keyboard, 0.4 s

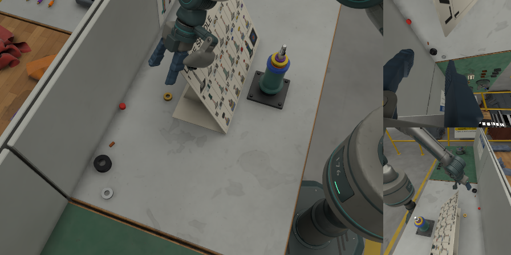R -57 790 563, -31 87 -38, 63 -11 -77, 67. Base. Camera 1116, 0 89 46, 100 -1 0

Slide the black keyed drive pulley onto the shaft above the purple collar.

> a75 f51 s47 i1 e6 j1
